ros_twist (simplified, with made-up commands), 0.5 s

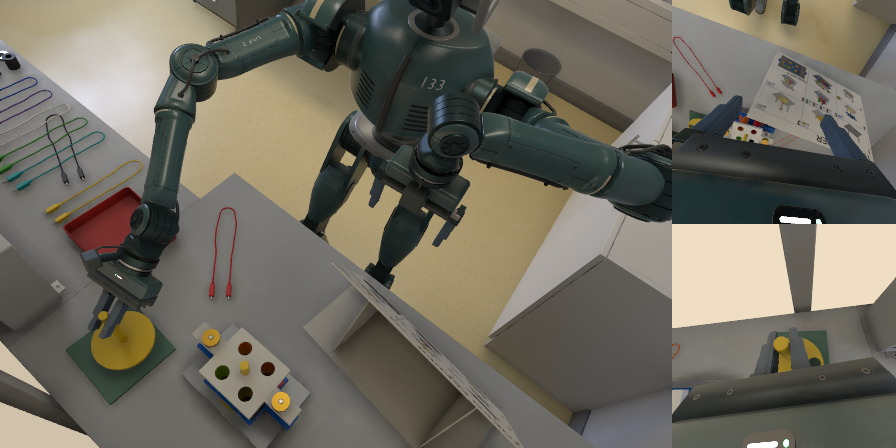R 764 -186 149, 79 3 -61, 3 -100 0, 15. L 385 161 372, 0 0 -100, 0 100 0, 110. Base. Camera 816 209 941, -52 -20 -83, -54 83 14

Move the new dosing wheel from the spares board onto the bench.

right_twist: {linear: {x: -0.197, y: 0.043, z: 0.006}, angular: {x: -0.01, y: -0.01, z: 0.07}}
right_gripper: {position: 0.000}
left_twist: {linear: {x: 0.000, y: 0.000, z: 0.000}, angular: {x: 0.00, y: 0.00, z: 0.00}}
left_gripper: {position: 0.110}
cmd_vel: {linear: {x: 0.000, y: 0.000}, angular: {z: 0.000}}
